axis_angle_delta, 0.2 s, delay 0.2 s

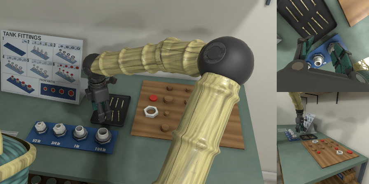R 663 -3 99, 0 0 -100, -82 -57 0, 65. Base. Camera -40 -262 869, 73 11 -67, 14 -99 -1

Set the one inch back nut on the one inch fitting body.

position: 3.4 -9.2 0.2; rotation: -0.04 -0.02 1.00 10.0; gripper: 6.5
base: 0.0 0.0 0.0
